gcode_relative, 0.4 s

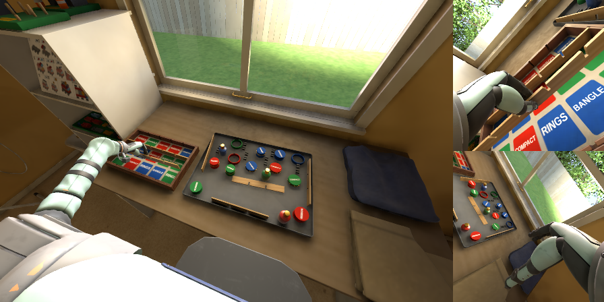R 298 -363 442, -1 0 -100, 92 39 -1, 81, tips 13 -10 103, 18 89 104, 3 90 105. L 407 571 70, 5 -6 -100, -100 1 -5, 0, tips 12 -33 105, 17 -45 106, 3 -46 105. Camera 102 26 664, 60 22 -77, 32 -95 -2

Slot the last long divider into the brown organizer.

T2 G91 G1 X-0.3 Y2.0 Z-6.1 A0.9 B0.4 C0.0 S0.0
